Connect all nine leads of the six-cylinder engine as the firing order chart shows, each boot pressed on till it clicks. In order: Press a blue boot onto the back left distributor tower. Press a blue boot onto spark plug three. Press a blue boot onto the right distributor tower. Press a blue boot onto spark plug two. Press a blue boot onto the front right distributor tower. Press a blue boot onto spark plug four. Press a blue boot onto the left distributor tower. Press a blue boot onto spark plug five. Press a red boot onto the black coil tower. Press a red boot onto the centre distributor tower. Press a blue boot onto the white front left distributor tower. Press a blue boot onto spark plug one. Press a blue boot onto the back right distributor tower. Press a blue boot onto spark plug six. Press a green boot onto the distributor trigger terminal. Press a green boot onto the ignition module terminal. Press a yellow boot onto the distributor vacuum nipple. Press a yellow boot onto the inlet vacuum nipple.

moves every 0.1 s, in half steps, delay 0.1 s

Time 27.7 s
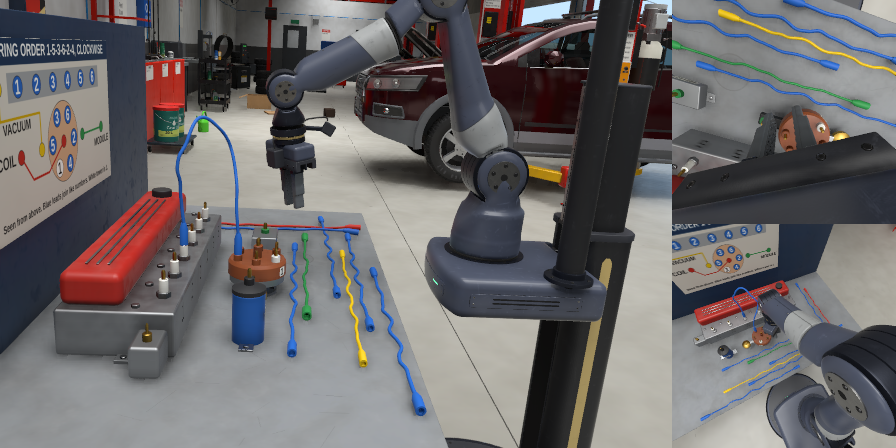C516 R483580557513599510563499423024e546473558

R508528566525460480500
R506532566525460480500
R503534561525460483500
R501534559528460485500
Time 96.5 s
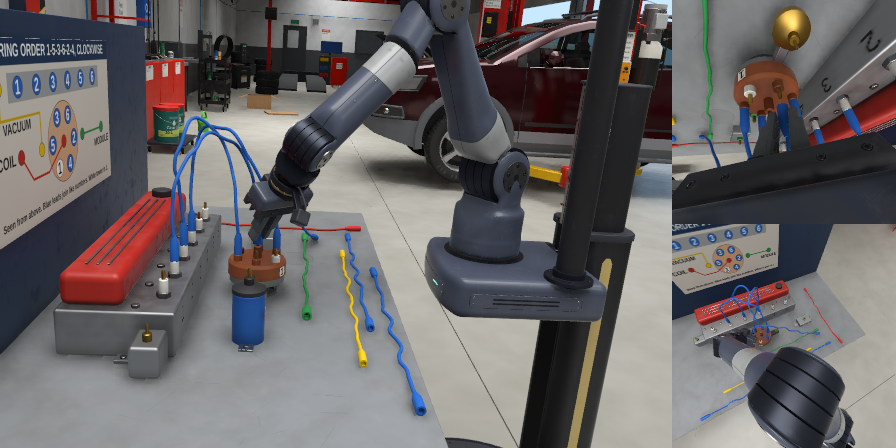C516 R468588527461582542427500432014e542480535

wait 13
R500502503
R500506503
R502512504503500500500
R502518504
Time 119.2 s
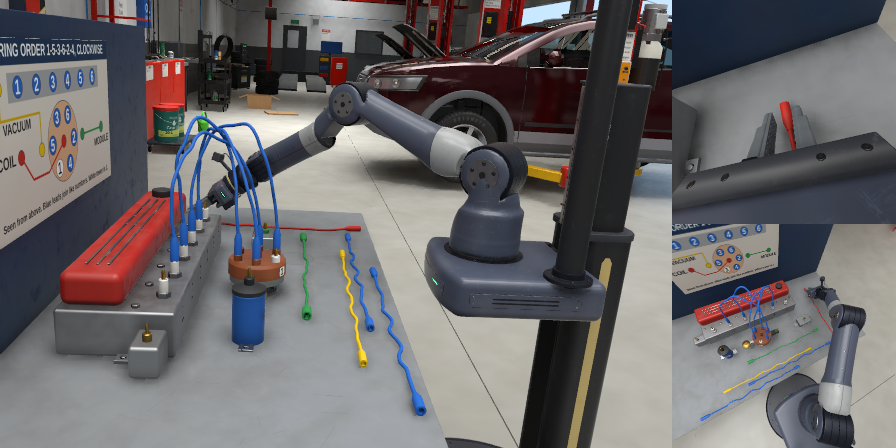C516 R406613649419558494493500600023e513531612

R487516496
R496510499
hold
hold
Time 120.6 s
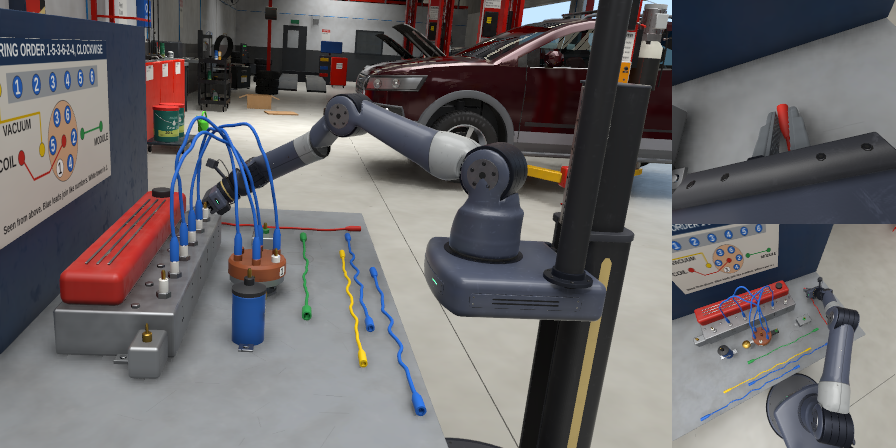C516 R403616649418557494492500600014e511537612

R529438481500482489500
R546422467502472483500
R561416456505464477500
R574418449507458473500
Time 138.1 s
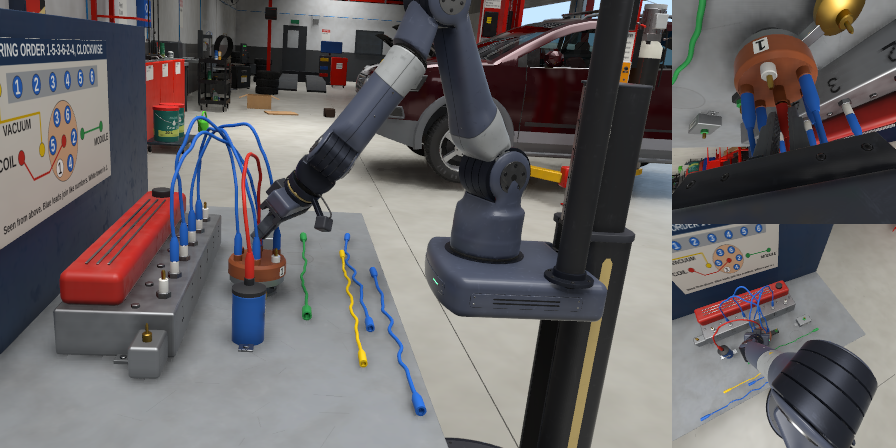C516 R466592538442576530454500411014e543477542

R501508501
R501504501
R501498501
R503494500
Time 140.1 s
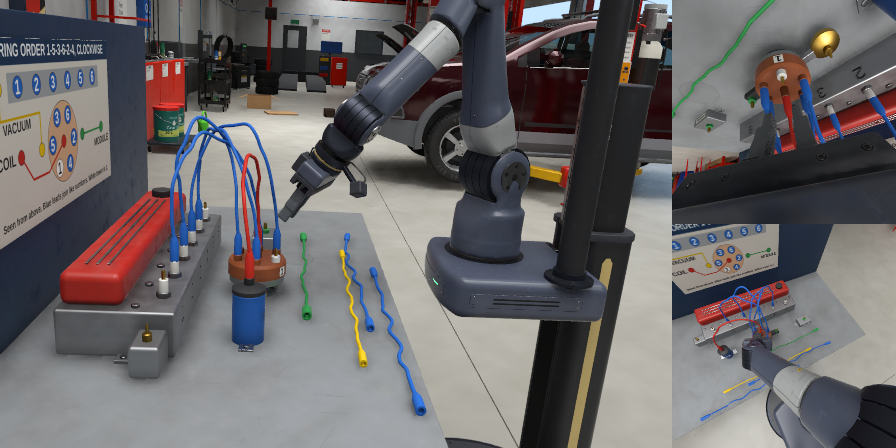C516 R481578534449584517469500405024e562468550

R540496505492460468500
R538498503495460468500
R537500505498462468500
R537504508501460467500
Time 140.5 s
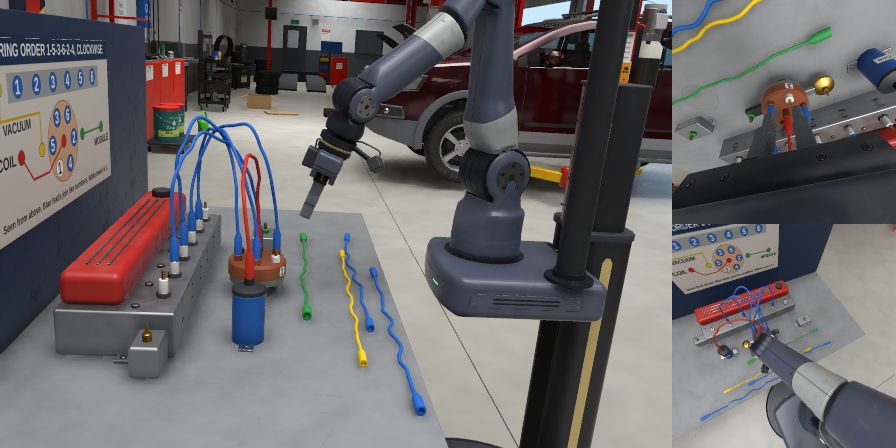C516 R490577534468595501499501400024e569466556

R537506511502460469500
R540508513505460469500
R538510515508460469500
R536512518511460469500
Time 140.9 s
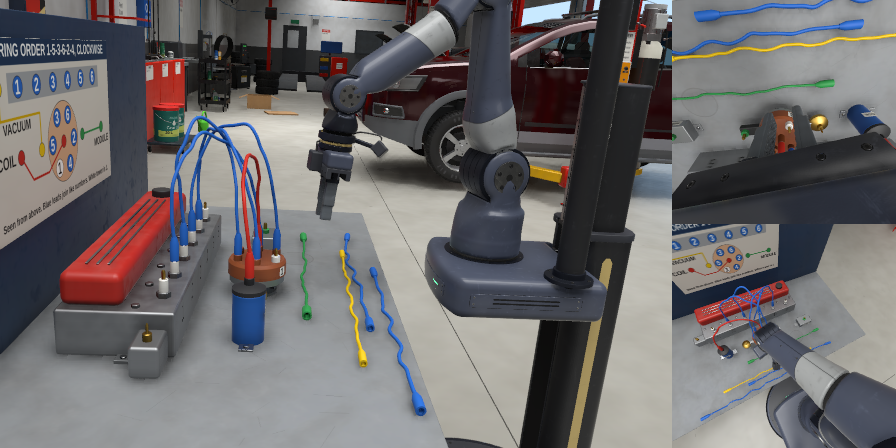C516 R499579537491600498529500404024e567467557

R537512519512460470500
R537512519515460473500
R537514522516460474500
R537518522519460474500
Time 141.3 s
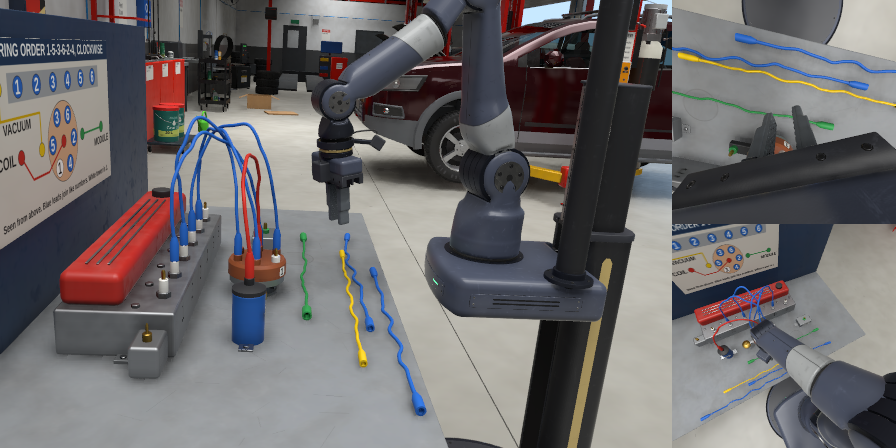C516 R507582541514598511560500420024e560469554

R536518523521462476500
R534518525522462480500
R534522525524460481500
R534524525525460483500
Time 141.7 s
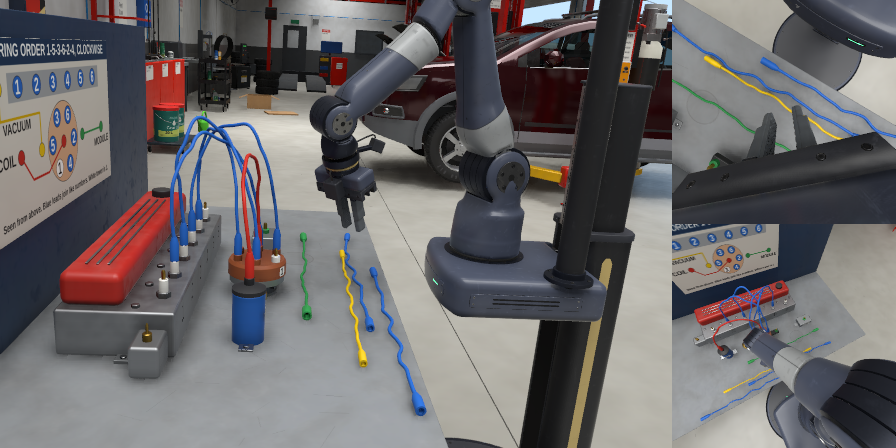C516 R514586546523593530579500439024e556470551

R533526526527462484500
R532528528527462487500
R527532526528460488500
R526538525528460491500
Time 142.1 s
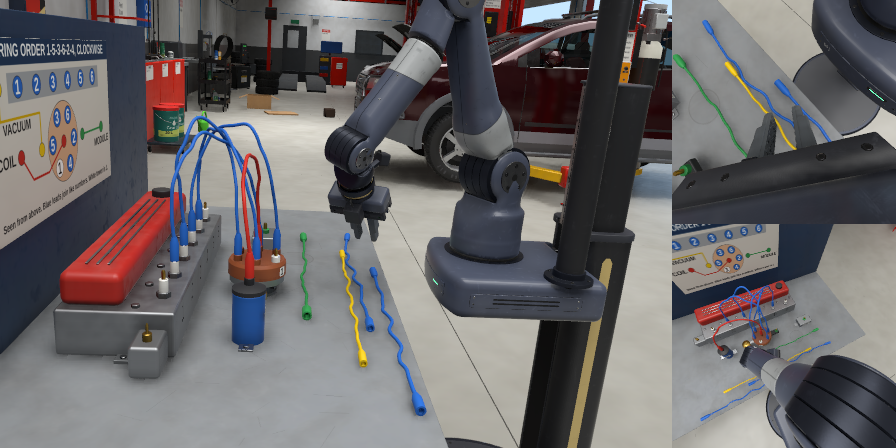C516 R521593551520581555594500465024e550474543

R525542526530460492500
R522544526527462495500
R517546525527466498500
R512538520521472498500
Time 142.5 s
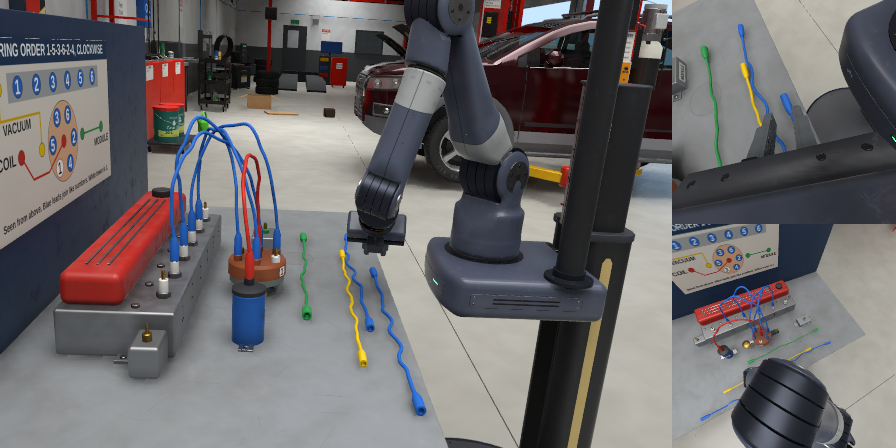C516 R526603557504566575600500494024e543481530

R507526513514482500500
R504514507507490501500
hold
hold
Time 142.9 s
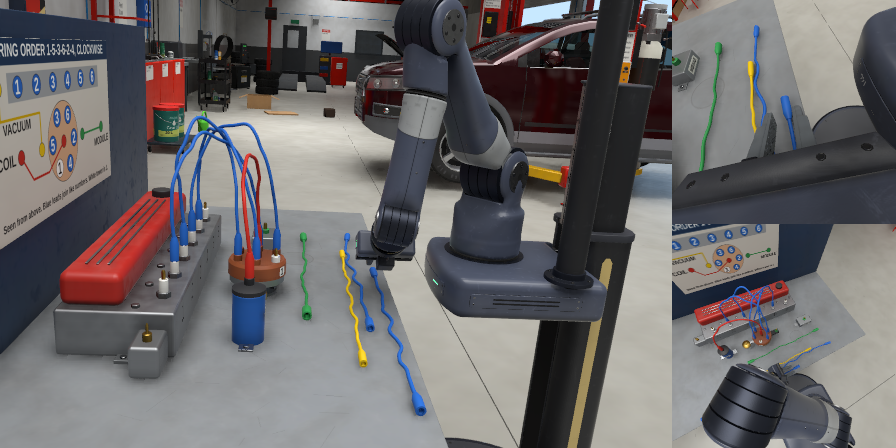C516 R528608559494558581600500507024e538490519

hold
R500506511
R502514521
R501524534
R499530541
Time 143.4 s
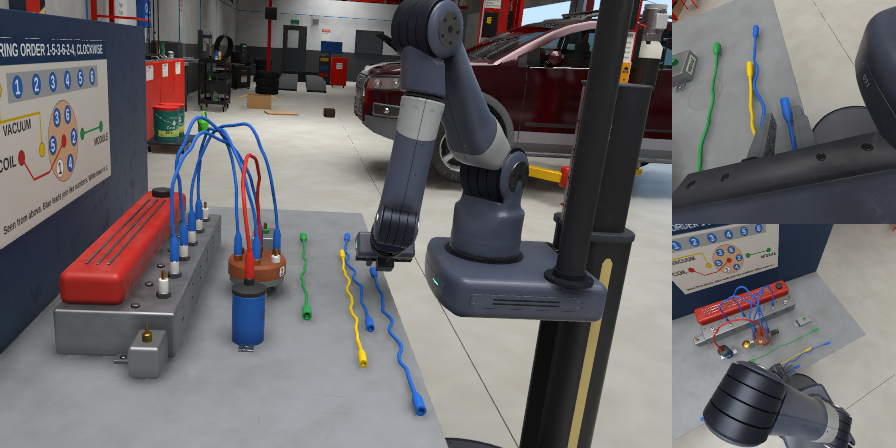C516 R528609561495558581600500506024e536491519

R498532537
R499528527
R500518514
R500512506
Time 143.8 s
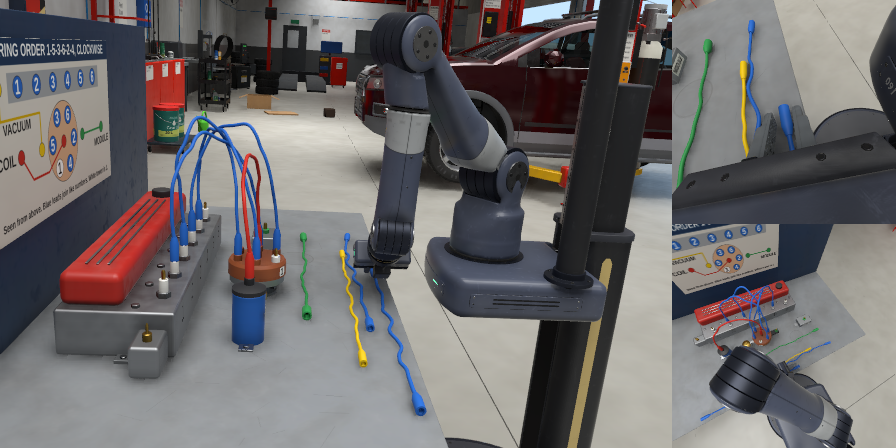C516 R527616568495558581600500506024e528497520

R500506503
hold
hold
R501500501500500500476
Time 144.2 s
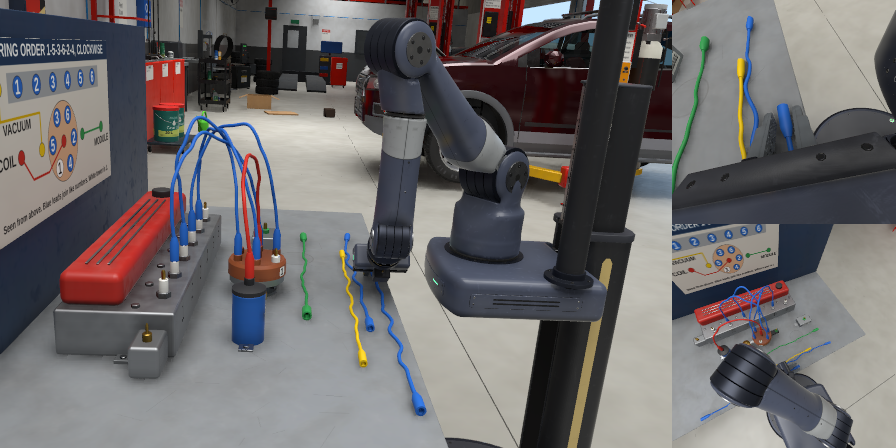C516 R527618569495558581600500506024e527499519

hold
hold
hold
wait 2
R501490501
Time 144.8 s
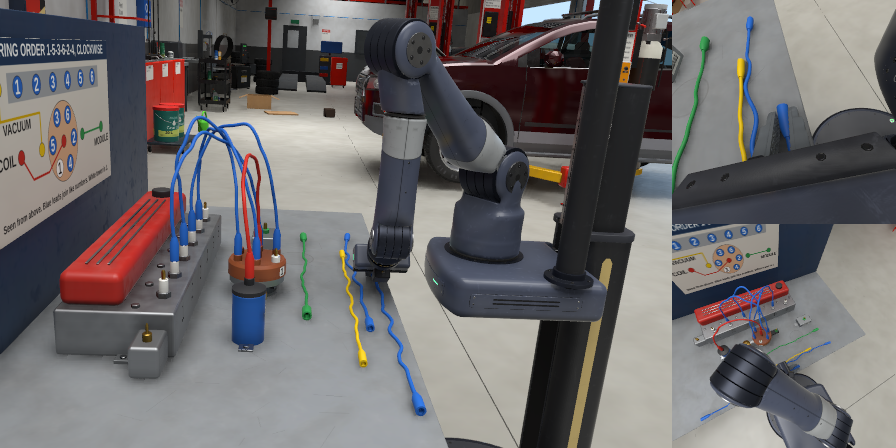C516 R527618569495558581600500506014e527499519

R500480500497502500500
R497464497494508500500
R493448490489516500500
R487440482480528500500
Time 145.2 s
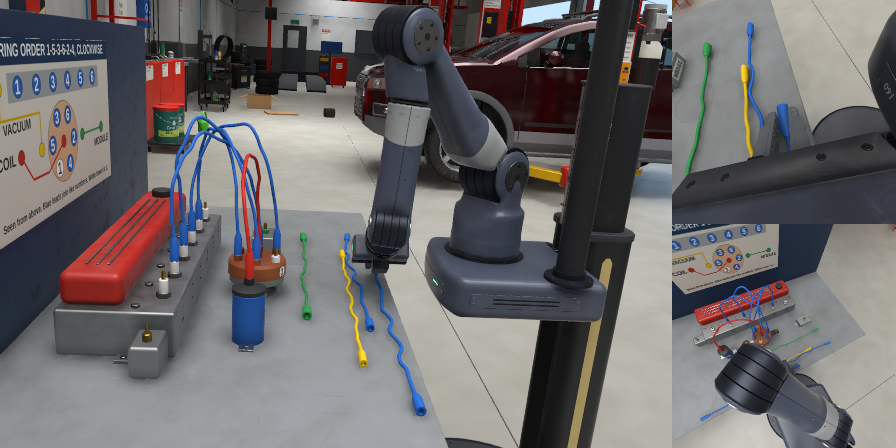C516 R526612568498560580600500502014e530494523

R481438476476536502500
R475444471473538505500
R470448465470540508500
R467456462472540509500
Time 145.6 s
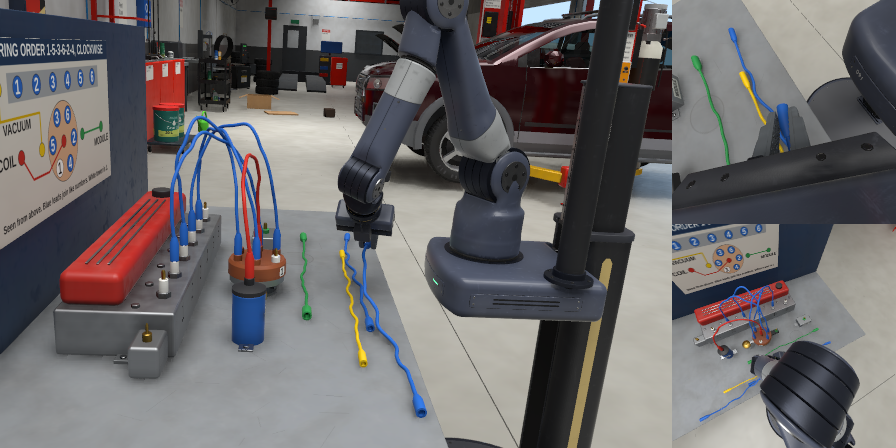C516 R522599562516575565597501476014e542479539

R464460460471542511500
R462464461471540513500
R462466461473540516500
R464470463474538519500
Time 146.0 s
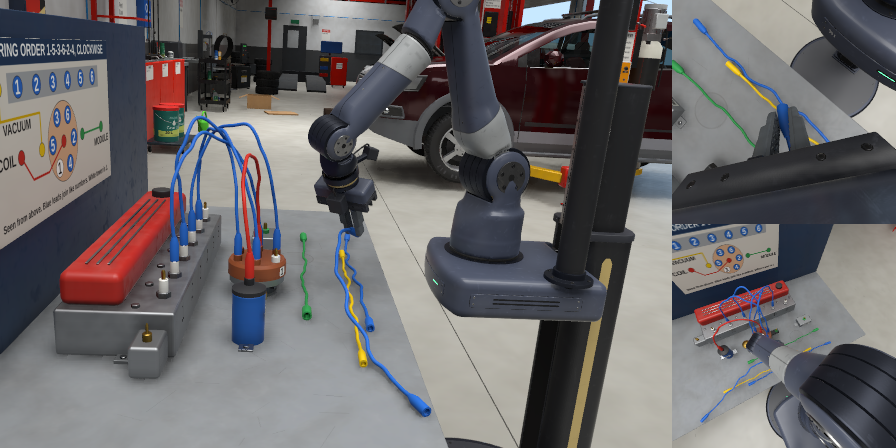C516 R513590553525589539585500447014e549473548

R462474464474538522500
R461476465475538523500
R460478464478538526500
R461482468479538527500
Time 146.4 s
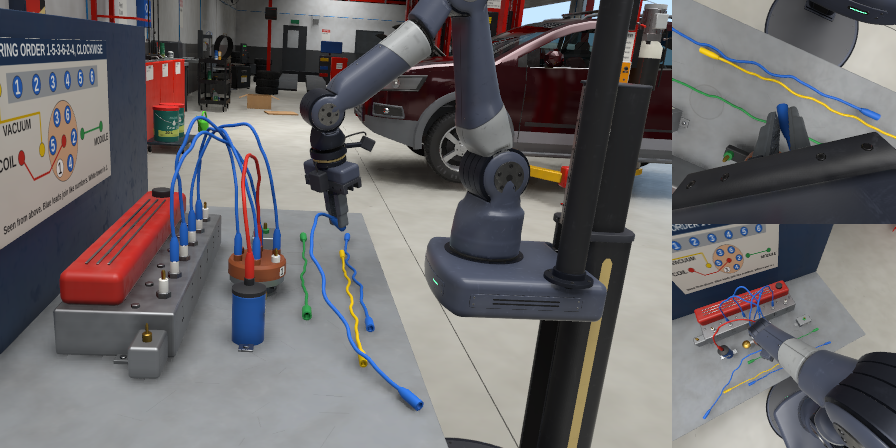C516 R505584545517597515566500425014e555470553

R461484471479538530500
R460486475481536532500
R461490477485536533500
R461494480487536534500
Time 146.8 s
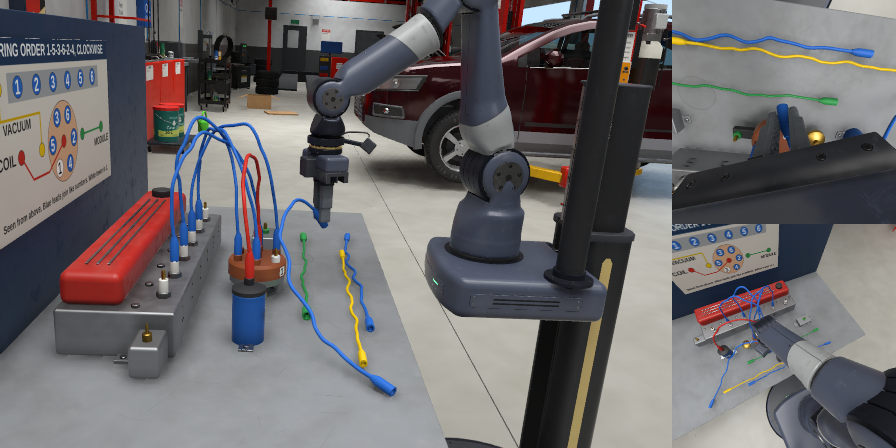C516 R496581538497600499542500409014e560468555

R459496482488536536500
R460502487491534536500
R459506491494534538500
R462508494496532535500
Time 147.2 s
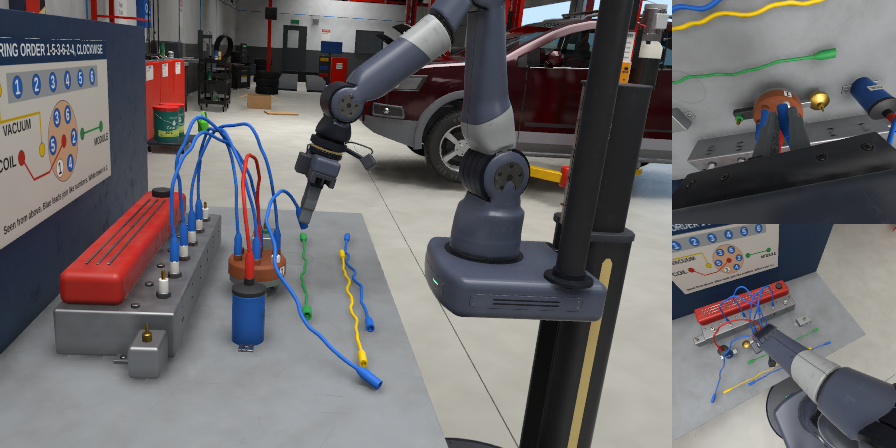C516 R487581535470595496516501401014e564467556

R466512495498528531500
R470516499499524527500
R472520501500522523500
R476520499500518520500
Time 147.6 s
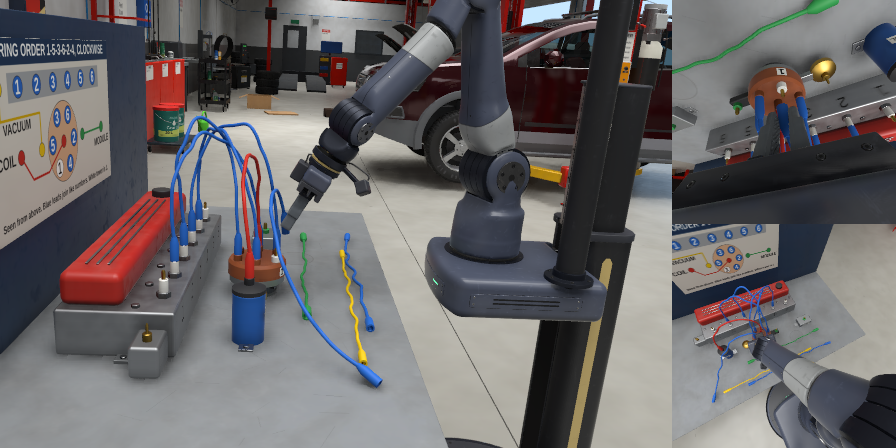C516 R479585534448585504493501400014e559469551

R484516499500510514500
R493510499500504506500
hold
R500500503
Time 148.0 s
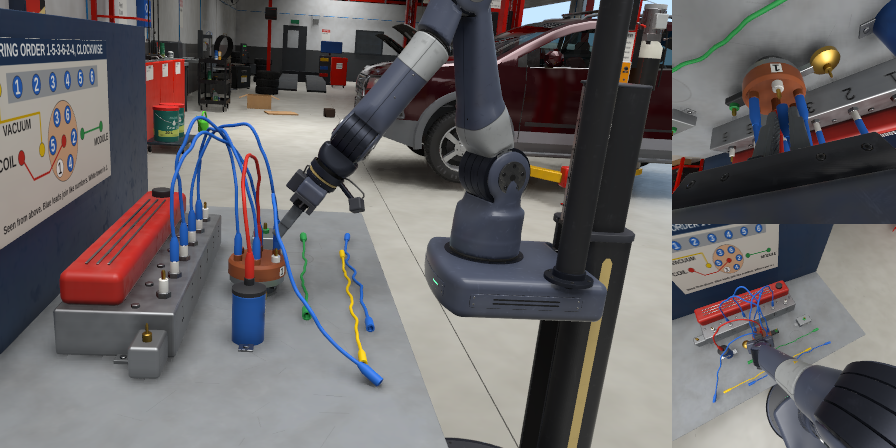C516 R476588533443582507488500401014e555471549

hold
R500498503499500501500
hold
hold
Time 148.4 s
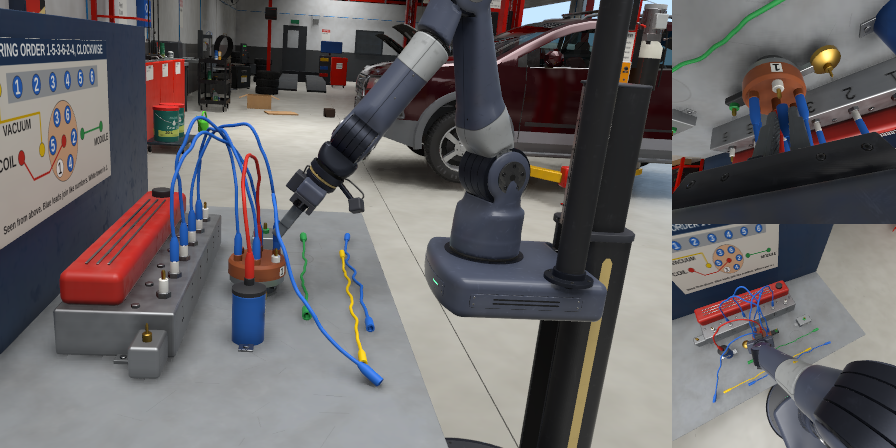C516 R476587533442582507488500401014e555471549

hold
hold
hold
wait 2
R501504501
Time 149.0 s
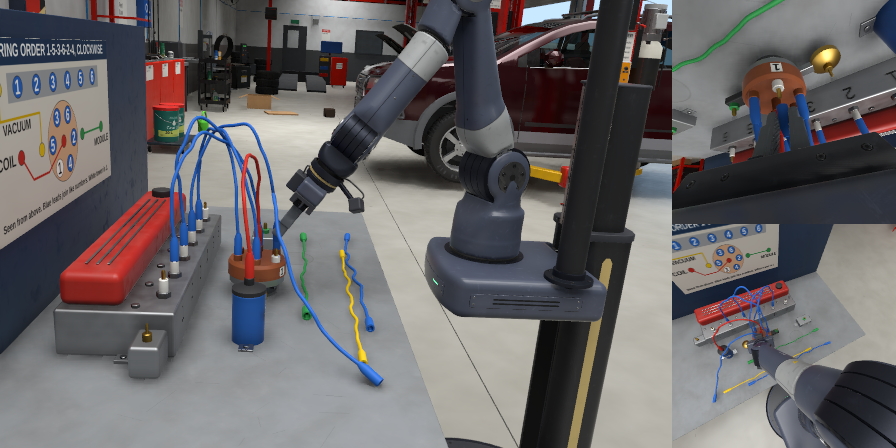C516 R476587533442581507488500401014e555471549

R501508501500500503500
R500514503
R500520503500500503500
R501522501
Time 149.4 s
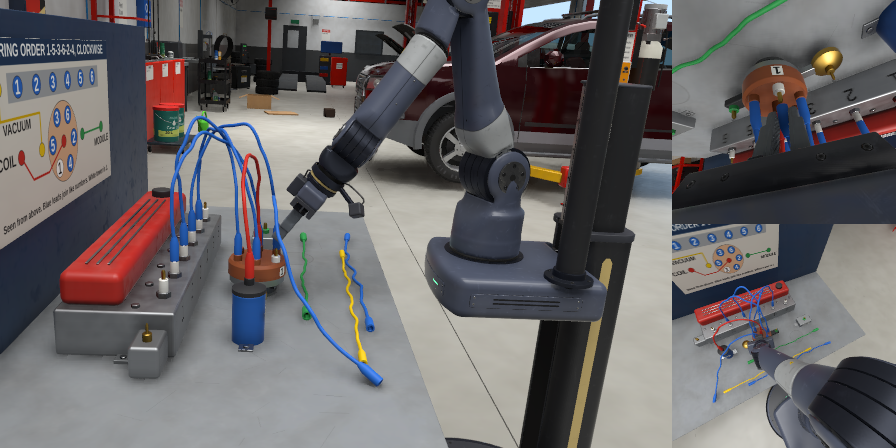C516 R476590534441581507488500401014e554471548

R503522500
R501524501
R501526501
R501522501
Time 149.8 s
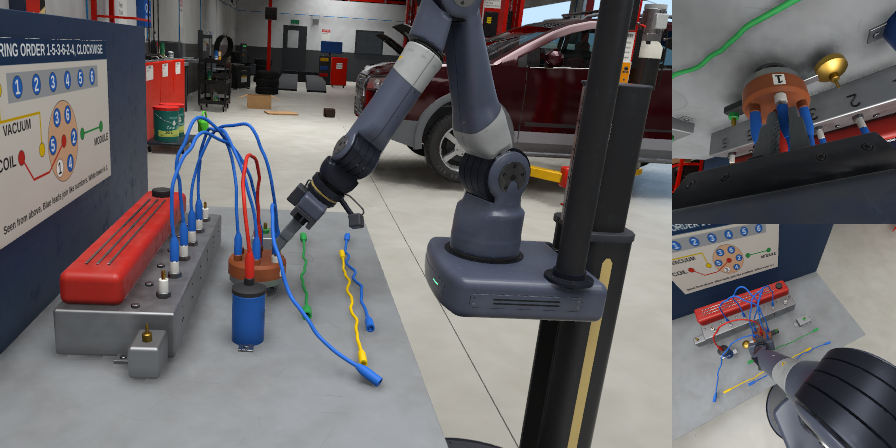C516 R476594534440580507488500401014e549473546

R501520501
R501510501
R501506501
R501500501
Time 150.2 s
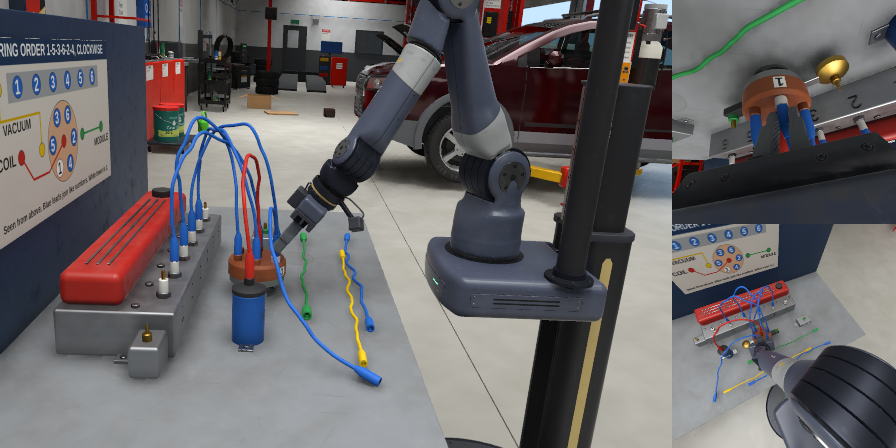C516 R476595534440579507488500401014e548474546

R501496501
R501494501
hold
hold
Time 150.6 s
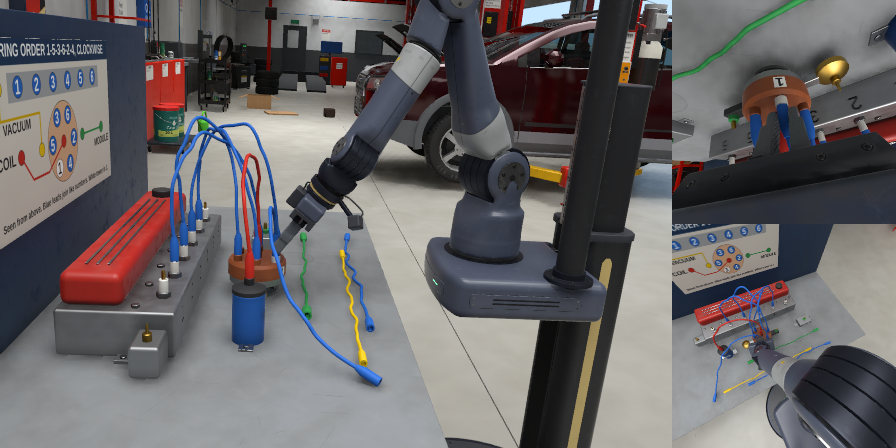C516 R476595534441580507488500401014e549474546

hold
hold
R501494501501500501510
R501494501501500501509
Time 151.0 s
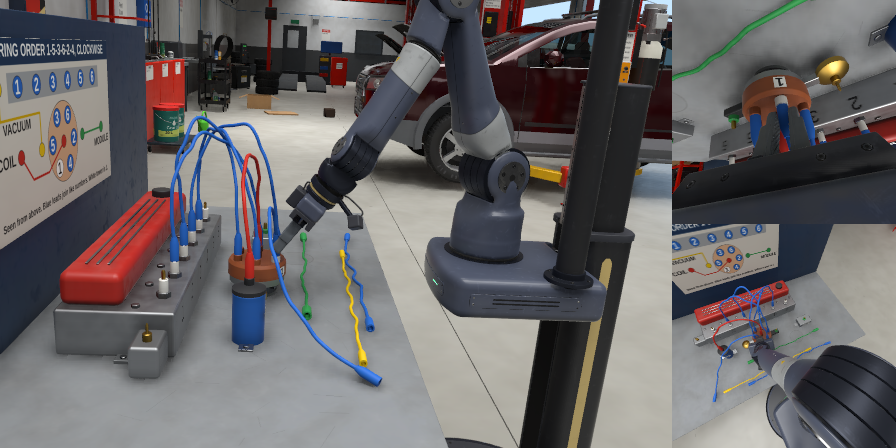C516 R476595534441581507488500401014e549474546

hold
hold
R503500500
R508492500
R514480500
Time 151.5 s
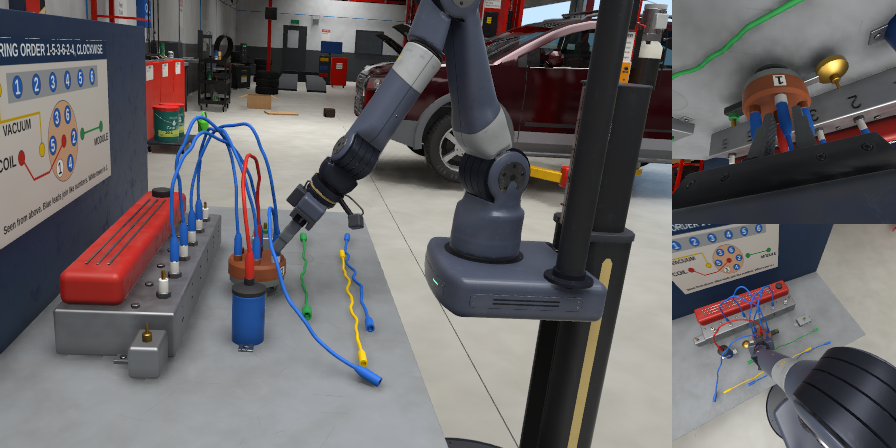C516 R476594533441580507488500401023e549473546

R528462497499502499500
R544448489498502496500
R553448476498504490500
R554456464497508483500
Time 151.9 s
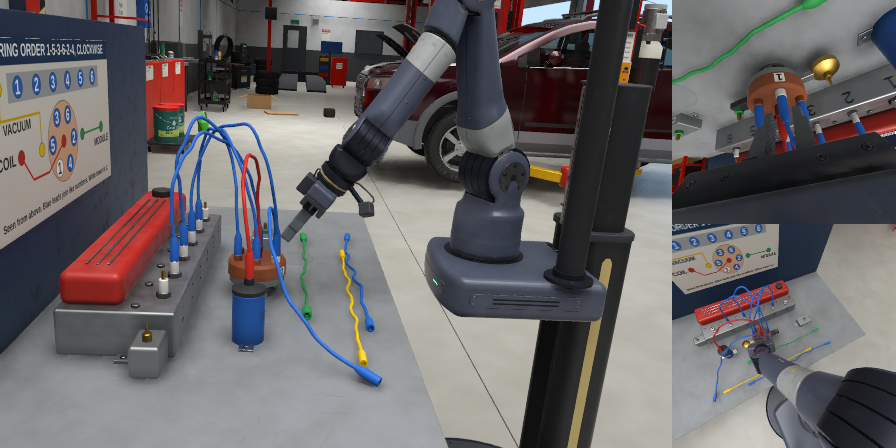C516 R482587532442581508487500401023e559469549

R555466445495510473500
R562478421492514462500
R562494401491516455500
R554508389489516451500
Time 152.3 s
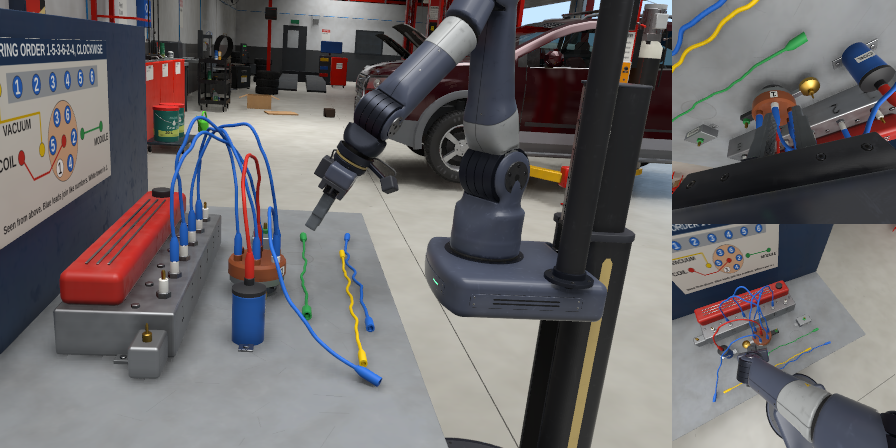C516 R495579520459591508479500402023e569467551

R543520386486516451500
R536526385483516451500
R530530385482516452500
R523536386481514454500
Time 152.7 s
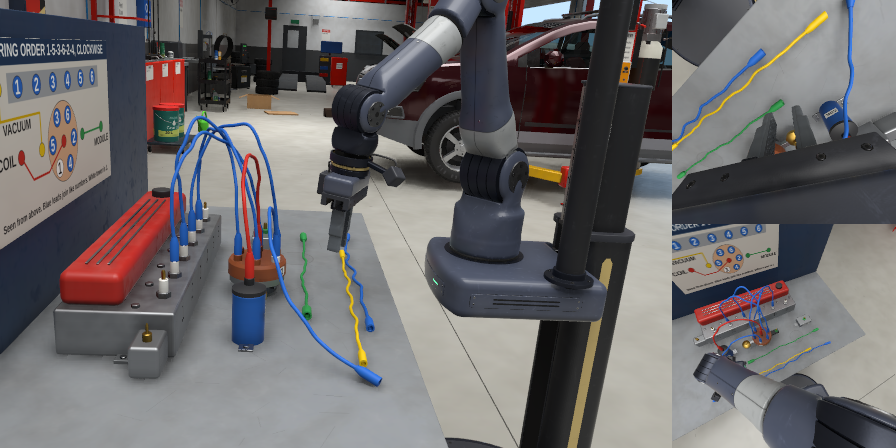C516 R506582495495600502468500405023e558472539

R520542389479514452500
R521550398478514451500
R518556409478514454500
R517560428478514459500
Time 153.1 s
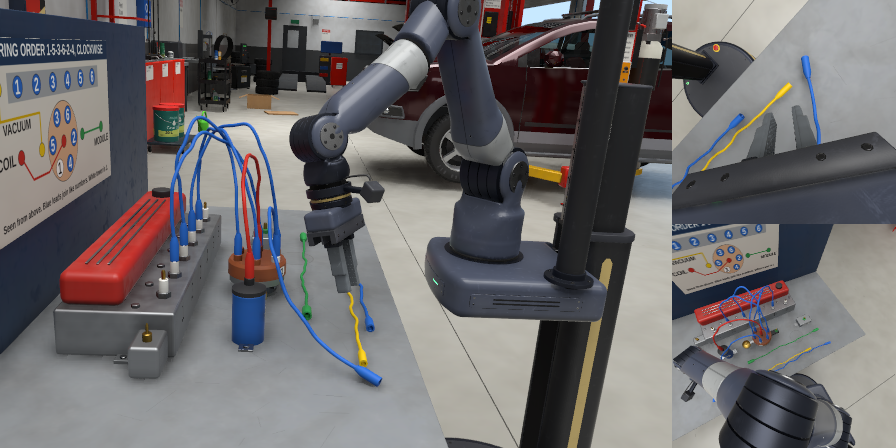C516 R511591470530595487458501409023e543484524

R516556446480512466500
R509542467485508478500
R504526484491504486500
R504512496
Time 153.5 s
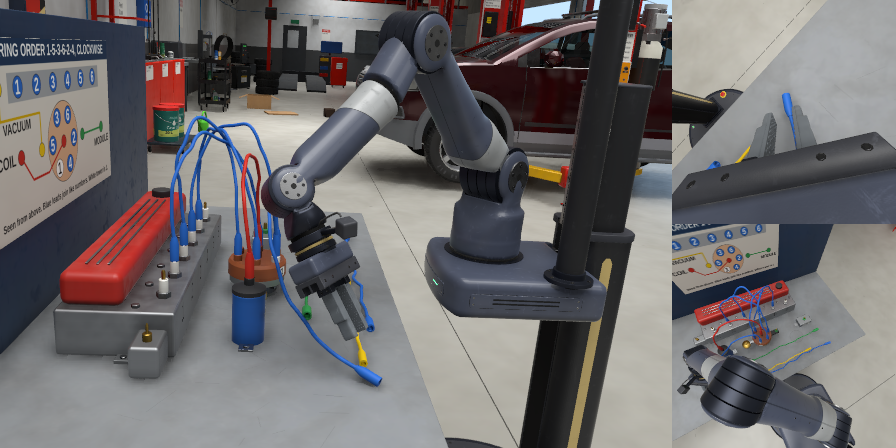C516 R514603458550582472451500413023e532497516

hold
hold
R500498503
hold
hold
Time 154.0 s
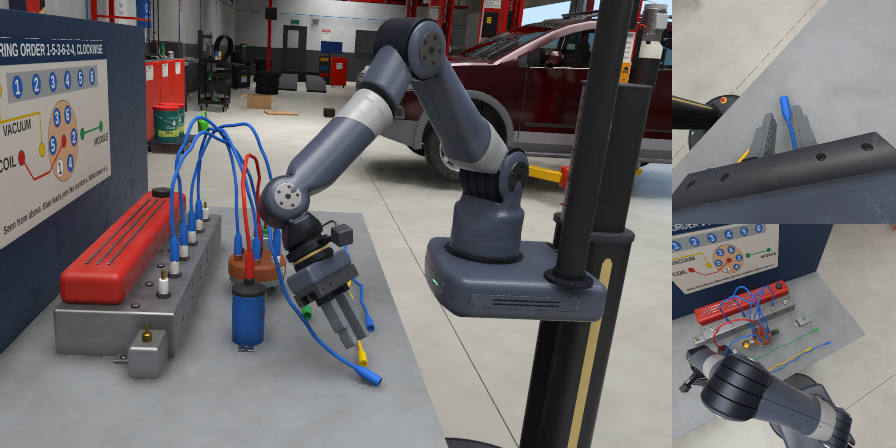C516 R514604457552580470451500413023e530499515

R500498503
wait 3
R507506498
R514518497499502499500
R522532491498502496500
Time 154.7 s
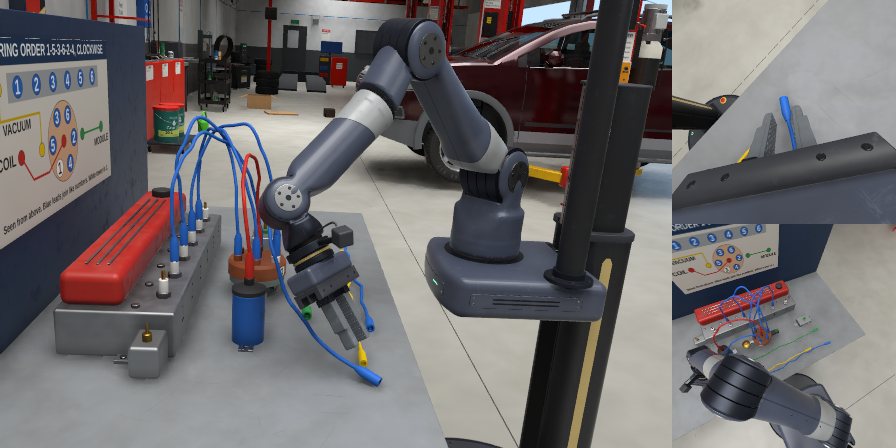C516 R515605457552580470451500413023e530499515

R527540487497500494500
R524540490497500497500
R515532495499502499500
R507522498
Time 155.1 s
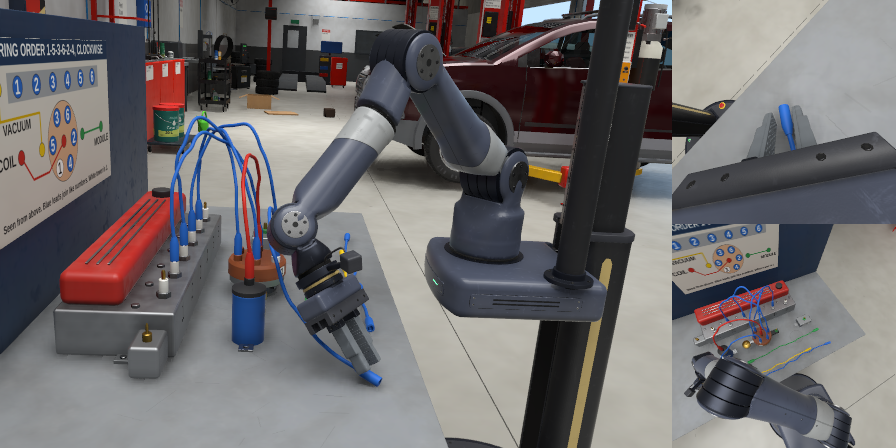C516 R520615454555578468450500414023e529505511

R501514501
hold
hold
R501498501500500500477
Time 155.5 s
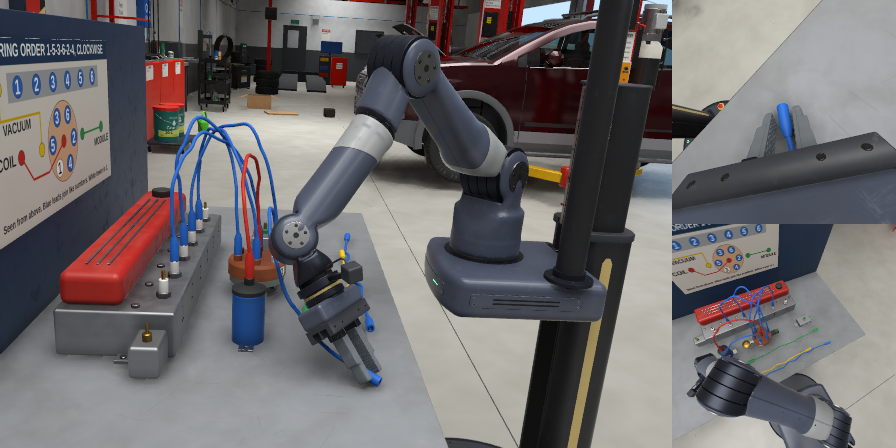C516 R520617454555578468450500414023e528506510

hold
hold
hold
hold
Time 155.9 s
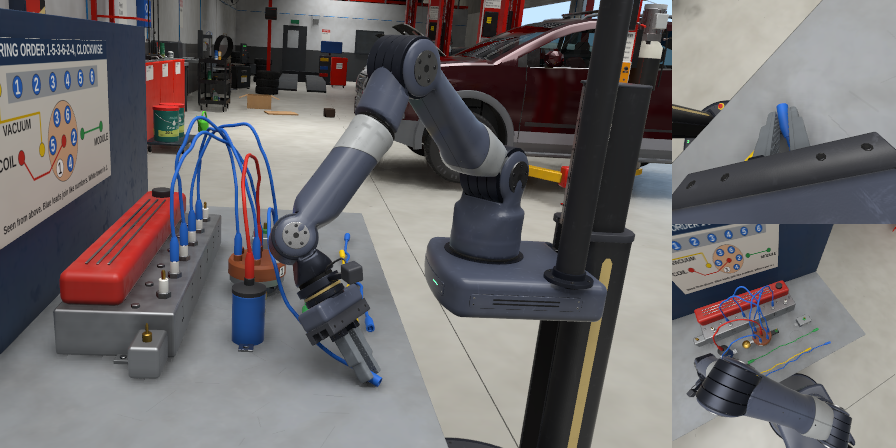C516 R520617454555578468450500414014e528506510

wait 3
R500488503
R497476503500500503500
R486456506503498508500
R472438509510496515500
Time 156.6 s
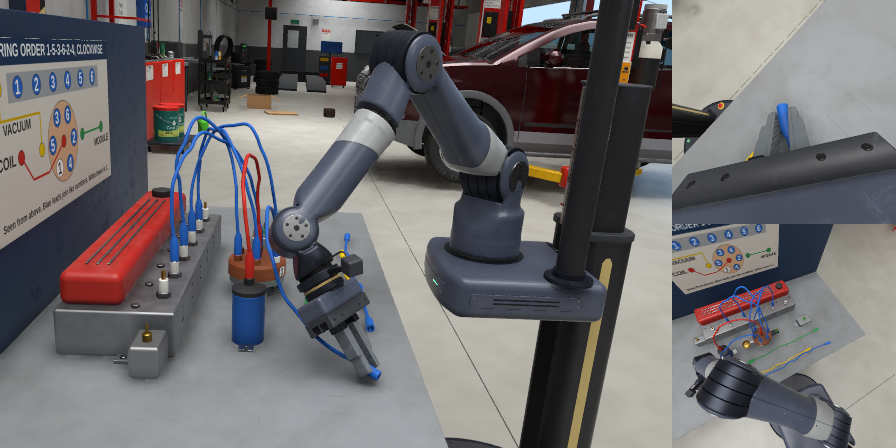C516 R519613454553579469450500414014e529504511

R449422512516494527500
R428420517519492535500
R411424520521492539500
R400430523522492543500
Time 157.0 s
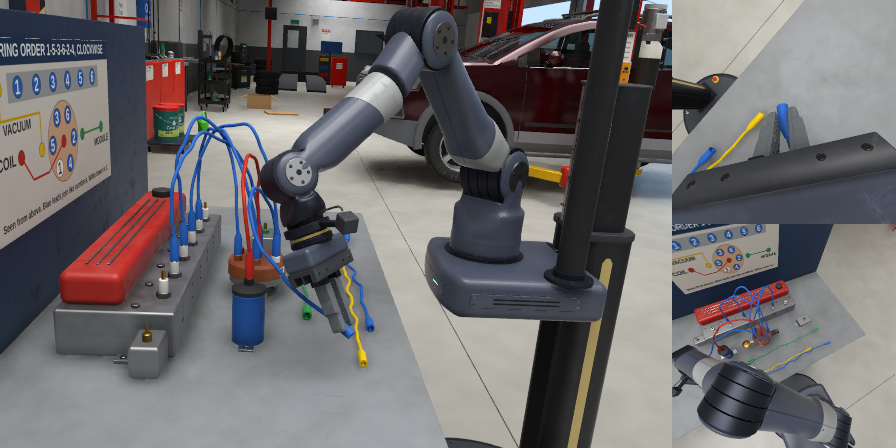C516 R506597457536591481454500411014e535495515

R396442525524492545500
R389446526522492546500
R386452529522492546500
R382454534521492548500
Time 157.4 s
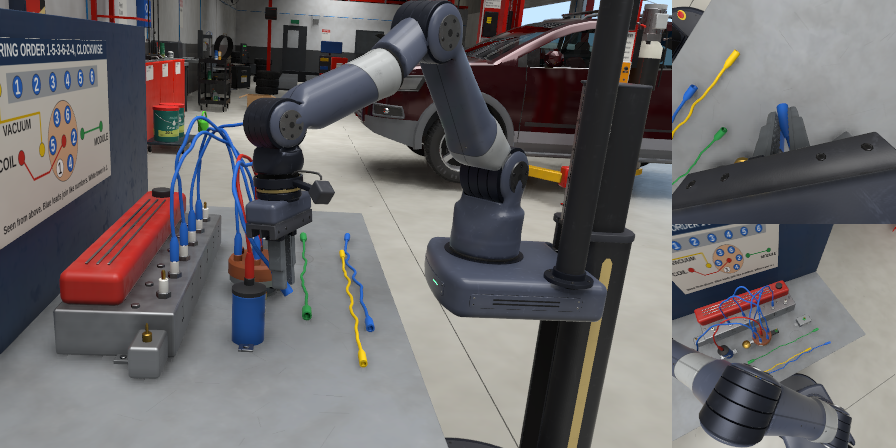C516 R482584462504600498459500409014e537492517

R385462536519490546500
R382468542518490548500
R385484548518490548500
R391500550516490544500
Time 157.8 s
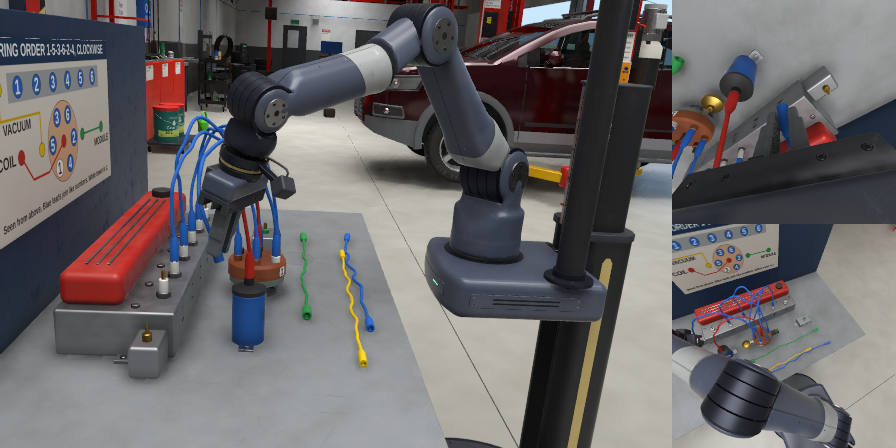C516 R457576470469595511465500406014e535493517

R409516549514492538500
R430526541511492529500
R458526526506494517500
R480520515503498508500
